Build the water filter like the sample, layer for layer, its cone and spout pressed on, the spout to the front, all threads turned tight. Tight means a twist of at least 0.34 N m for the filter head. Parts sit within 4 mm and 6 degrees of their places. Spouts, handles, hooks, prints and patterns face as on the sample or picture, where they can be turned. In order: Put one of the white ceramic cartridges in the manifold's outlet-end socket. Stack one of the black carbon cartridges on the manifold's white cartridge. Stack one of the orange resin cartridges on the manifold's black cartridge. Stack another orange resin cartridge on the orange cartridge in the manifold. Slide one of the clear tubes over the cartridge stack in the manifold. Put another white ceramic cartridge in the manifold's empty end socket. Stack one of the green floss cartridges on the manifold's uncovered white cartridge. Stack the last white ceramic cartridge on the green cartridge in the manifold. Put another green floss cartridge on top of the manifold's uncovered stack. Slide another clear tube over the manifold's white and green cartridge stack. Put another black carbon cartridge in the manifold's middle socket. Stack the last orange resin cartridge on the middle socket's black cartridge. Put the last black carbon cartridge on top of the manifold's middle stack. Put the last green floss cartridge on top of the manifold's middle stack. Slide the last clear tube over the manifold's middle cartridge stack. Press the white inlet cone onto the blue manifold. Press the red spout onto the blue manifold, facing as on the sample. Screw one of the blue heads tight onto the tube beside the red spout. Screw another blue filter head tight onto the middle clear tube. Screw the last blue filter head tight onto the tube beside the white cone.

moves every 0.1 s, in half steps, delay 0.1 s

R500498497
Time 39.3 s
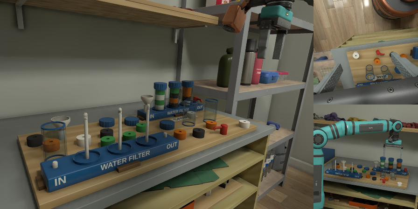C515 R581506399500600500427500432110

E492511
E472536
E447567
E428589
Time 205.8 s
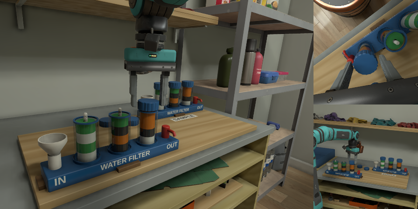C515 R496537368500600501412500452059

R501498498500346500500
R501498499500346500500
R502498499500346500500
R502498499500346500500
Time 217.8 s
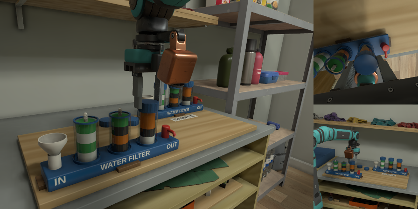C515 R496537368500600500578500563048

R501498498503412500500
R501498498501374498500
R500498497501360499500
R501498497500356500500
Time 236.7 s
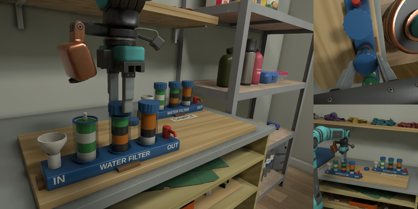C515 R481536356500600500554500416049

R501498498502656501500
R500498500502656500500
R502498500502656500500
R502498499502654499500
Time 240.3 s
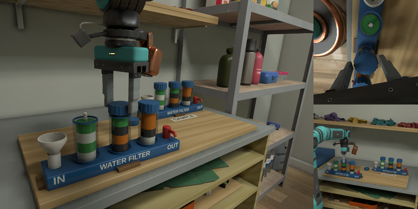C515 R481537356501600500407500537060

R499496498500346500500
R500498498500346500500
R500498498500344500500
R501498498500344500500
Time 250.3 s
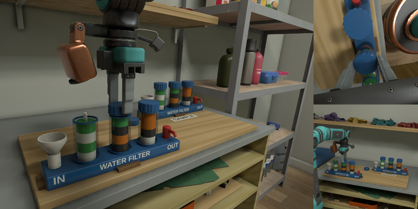C515 R481537356500600500555500416049

R503498499500656500500
R502498500500654500500
R502498500500654500500
R502498499500654500500
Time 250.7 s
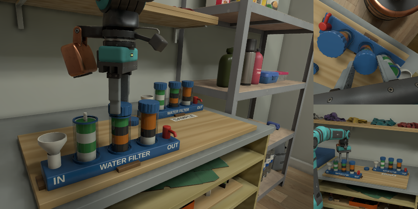C515 R481537356500600500464500407049

R502498499500654500500
R502498499500654500500
R501498498500654500500
R503498499500654500500
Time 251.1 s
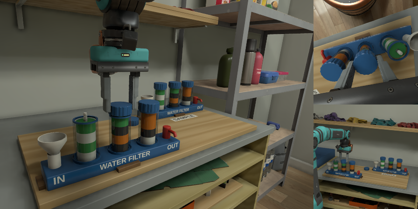C515 R481537356500600500411500454049

R502498499500656500500
R502498498502656500500
R502498498502654500500
R501498497500654500500
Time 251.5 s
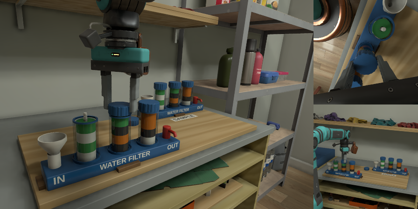C515 R481537356500600500411500545049

R502498499500654500500
R501498499500654500500
R501498498500654500500
R501498498500654500500
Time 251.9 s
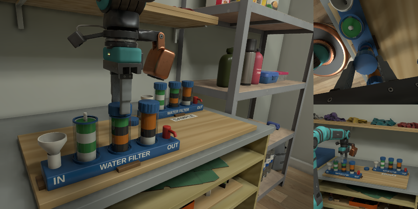C515 R481537356500600500473500596049

R500498498500656500500
R502498498502648500500
R501498498502608500500
R502498499500564500500
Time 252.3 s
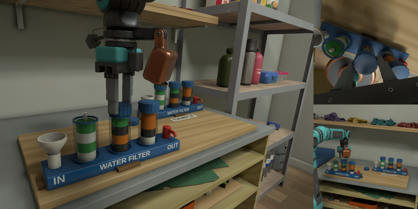C515 R481537356500600500544500590049

hold
hold
hold
hold
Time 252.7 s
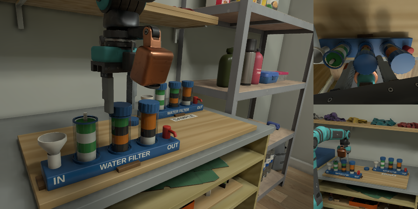C515 R481537356500600500567500574049

R501498499501454499511
R501498499501406499500
R502498499500368500500
R502498499500352500500
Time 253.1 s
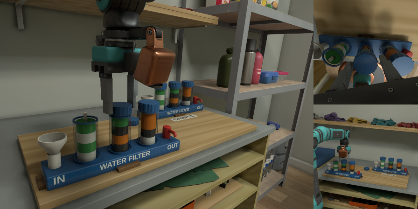C515 R481537356500600500544500590060

R502498499500348500500
R500498500500346500500
R500498498500346500500
R500498498500346500500
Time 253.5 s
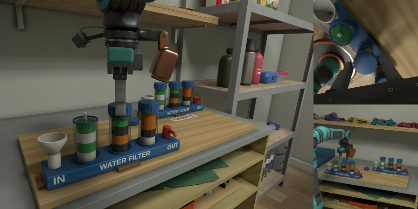C515 R482537356500600500465500594060

R501498498500346500500
R501498498500346500500
R502498499500346500500
R502498499500344500500
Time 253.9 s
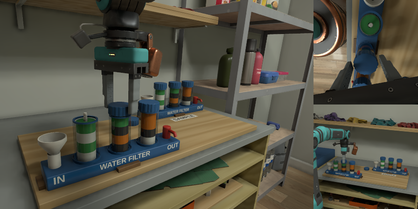C515 R481537356500600500407500537060

R501498498500344500500
R500498498500346500500
R500498498500346500500
R501498498500346500500
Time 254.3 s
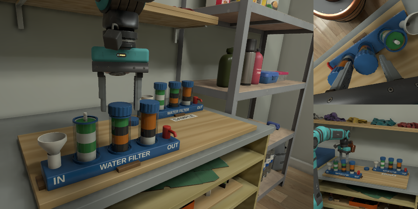C515 R481537356501600500410501456060

R501498498500346500500
R501498499499346501500
R502498499498346501500
R502498499498346501500
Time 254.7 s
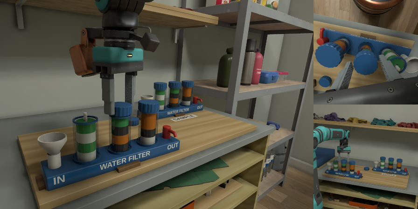C515 R481537356500600500472501404060

R502498498500346500500
R500498498500346500500
R500498498500346500500
R501498498500346500500
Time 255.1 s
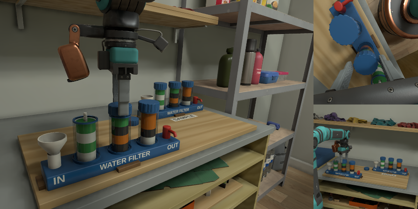C515 R481537356500600500552500415060

R501498498500346500500
R502498499499344498500
R502498499499344498500
R502498499499352498500
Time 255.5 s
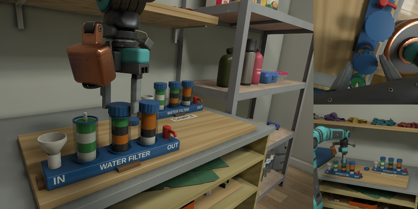C515 R481537356500600500598500482060

R502498498500392500500
R500498498500438500500
R501498498
hold
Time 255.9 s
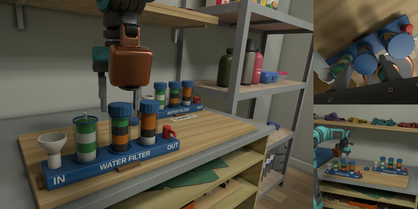C515 R481537356500600500593500538060

hold
hold
R501498498500546500482
R501498498500592500500
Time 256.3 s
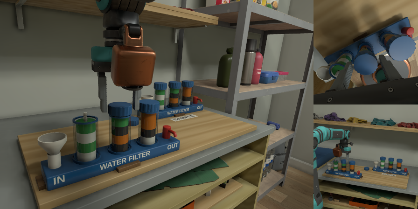C515 R481537356500600500592500539059

R501498498502632501500
R500498498502648500500
R500498498502652500492
R502498500500654500500
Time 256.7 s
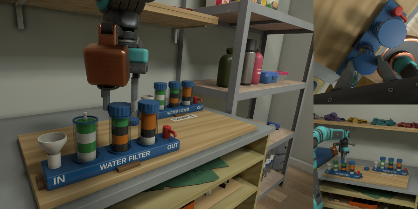C515 R481537356500600500596500474049

R502498499500654500500
R502498499501654502500
R501498499501654501500
R501498498502654501500
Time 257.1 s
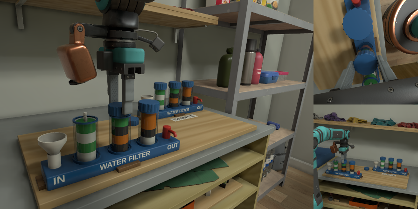C515 R481537356500600500546500411049

R501498498502656501500
R502498500502656500500
R502498500502654500500
R502498499502654499500
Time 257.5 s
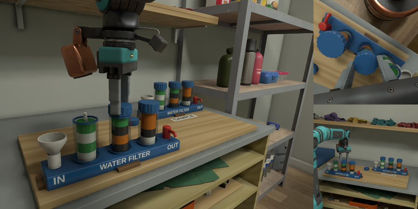C515 R481537356500600500474500403049

R502498499502654499500
R502498499503654500500
R501498498503654500500
R503498499503654499500
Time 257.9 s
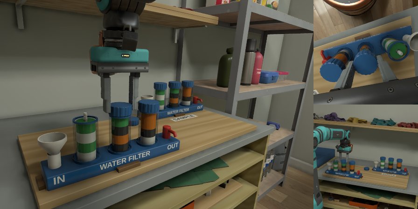C515 R481537356500600500407500463049

R502498499502656501500
R502498498500656500500
R502498500500654500500
R502498499500654500500
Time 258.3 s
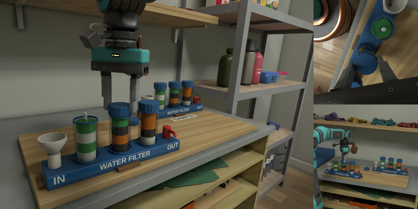C515 R481537356500600500411500545049

R502498499500654500500
R501498499500654500500
R501498498500654500500
R501498498500654500500
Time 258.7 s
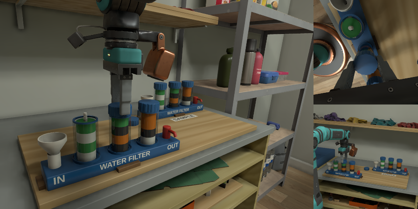C515 R481537356500600500473500596049

R502498498500656500500
R502498498500648500500
R501498498500608500500
R502498499500562500500
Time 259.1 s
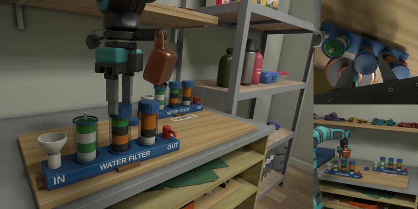C515 R481537356500600500552500586049

R502498499500526500500
hold
hold
hold
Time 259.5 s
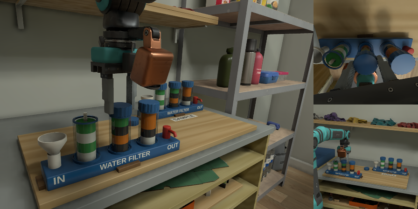C515 R481537356500600500566500575049

R501498499500458500511
R501498499500416500500
R502498499500380500500
R502498499500368500500
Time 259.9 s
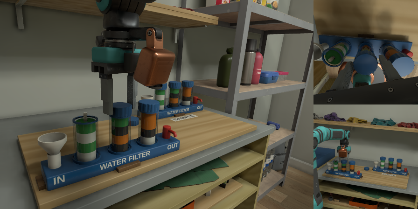C515 R481537356500600500546500589060

R502498499500364500500
R502498500500362500500
R500498498500360500500
R500498498502360500500
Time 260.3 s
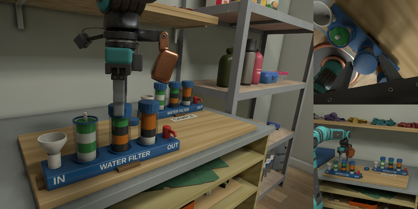C515 R482537356500600500475500597060

R501498498502360501500
R501498498500360500500
R501498499500360500500
R500498500500360500500
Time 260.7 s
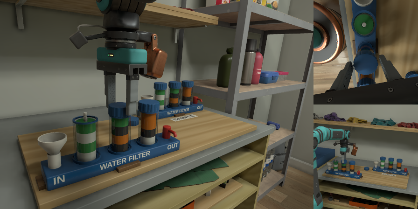C515 R481537356500600500415500553060

R502498499500362500500
R501496498500362500500
R502498498500362500500
R500498498500360500500
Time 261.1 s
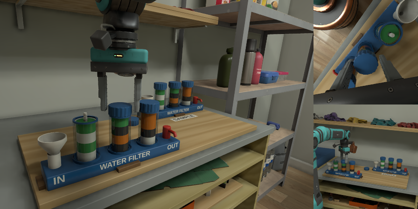C515 R481537356501600500402500481060

R501498498500360500500
R501498498500368500500
R501498498500402500500
hold
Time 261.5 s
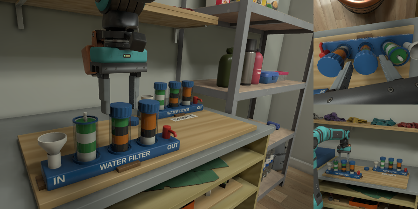C515 R481537356501600500440501420060

hold
hold
hold
hold
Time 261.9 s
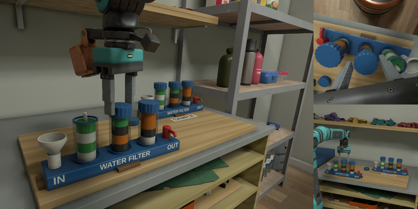C515 R481537356501600500454501411060

R502498499501546502482
R502498499501592502500
R502498499501630502500
R502498499500644500500
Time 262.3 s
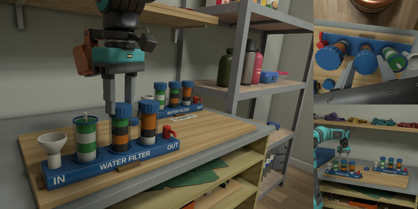C515 R481537356500600500432500426049

R501498499500648500492
R501498498500644500500
R503498499500632500500
R502498498500614500500
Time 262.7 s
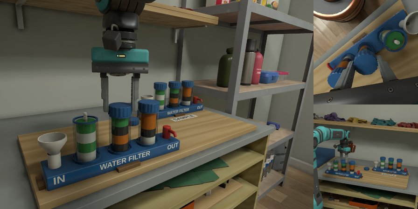C515 R481537356501600500400501495048

R502498500500596500500
R502498500500580502500
R502498499501566502500
R502498499501558502500
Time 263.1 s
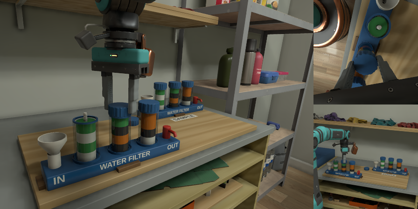C515 R481537356500600500411500546048

R502498499501552502500
R502498499501548502500
R502498499501546502500
R501498499501546501500
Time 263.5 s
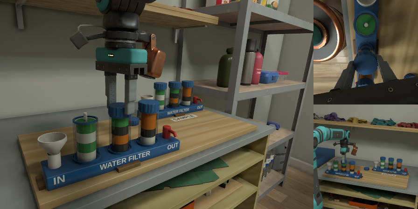C515 R481537356500600500428500569048

R501498499501548499500
R501498498501548498500
R501498498500498500500
hold
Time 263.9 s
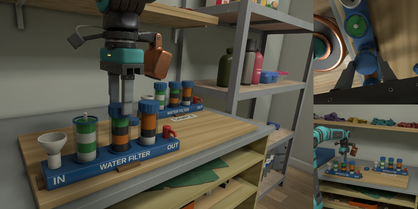C515 R481537356501600500446500584048

hold
hold
hold
R501498498500514500500
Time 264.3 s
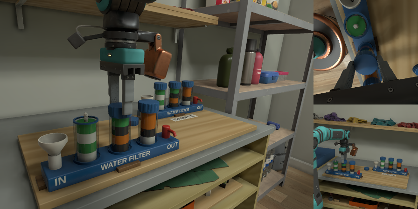C515 R481537356500600500440500580048

R501498498500530500500
R501498498500532500500
R501498498500524500500
hold
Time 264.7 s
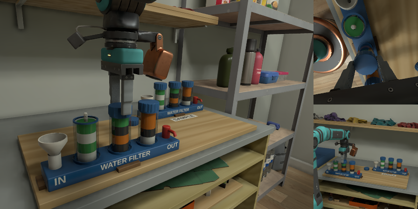C515 R481537356500600500447500585048

hold
hold
hold
R501498498500506500511
hold
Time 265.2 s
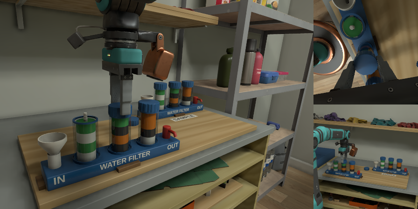C515 R481537356500600500450500587048

hold
hold
R501484498
R501456498
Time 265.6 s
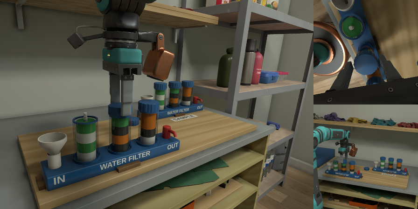C515 R481538356500600500452500588059

R501434514500504500500
R503424545500510500500
R503438583500518500500
R501464615500526500500
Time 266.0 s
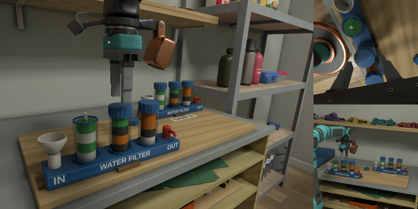C515 R481528359500600500455500589059

R502498632500530500500
R501530634500532500500
R501554632502530501500
R501568630502530501500
